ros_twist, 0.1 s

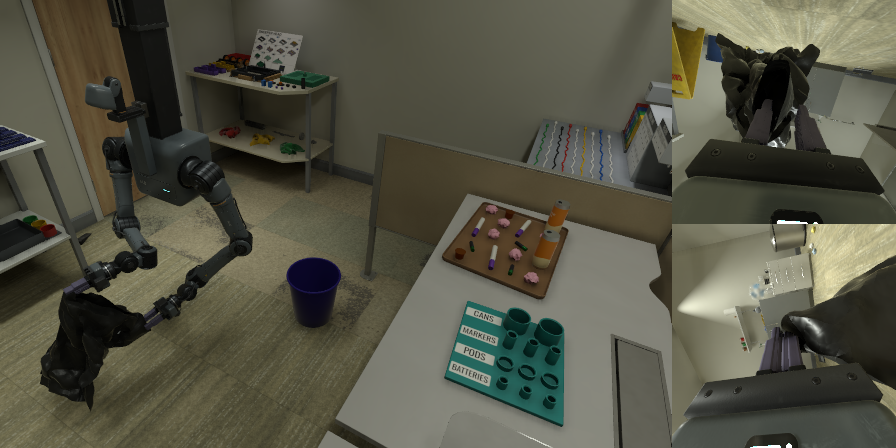R 538 13 555, 96 -26 -9, -9 2 -100, 5. L 357 95 267, 96 -20 -18, 21 98 1, 34. Base. Camera 1041 1296 1581, -75 -37 -56, -46 88 4

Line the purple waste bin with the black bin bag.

right_twist: {linear: {x: 0.000, y: 0.000, z: 0.000}, angular: {x: 0.00, y: 0.00, z: 0.00}}
right_gripper: {position: 0.000}
left_twist: {linear: {x: 0.000, y: 0.000, z: 0.000}, angular: {x: 0.00, y: 0.00, z: 0.00}}
left_gripper: {position: 0.000}
cmd_vel: {linear: {x: 0.000, y: 0.000}, angular: {z: 0.00}}
